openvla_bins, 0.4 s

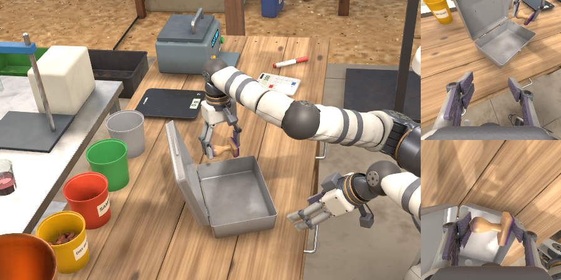R 32 18 1570, 8 82 56, 89 -32 33, 77. L 215 159 1280, -52 37 77, 57 -52 64, 70. Camera 1047, -8 -80 -59

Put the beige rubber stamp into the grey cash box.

142 158 93 125 86 96 143 128 128 128 128 128 128 148
